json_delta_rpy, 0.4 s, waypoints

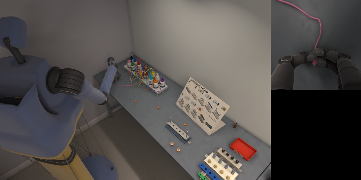R 885 -104 11, 1 0 -100, -51 86 0, 0, tips 0 -9 160, 15 3 160, -15 13 161. Base. Camera -585 -845 1402, 67 24 -70, 23 -97 -10

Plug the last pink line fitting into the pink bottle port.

{"arm": {"position": {"x": -0.2, "y": 0.5, "z": 0.1}, "thumb": {"thumb_x": 0.0, "thumb_y": 21.7, "thumb_z": -16.7}, "index": {"index_x": 0.0, "index_y": -17.1, "index_z": -11.5}, "middle": {"middle_x": 0.0, "middle_y": -20.8, "middle_z": -12.1}}, "base": {"forward": 0.1, "left": 0.0, "turn_left": 0.0}}
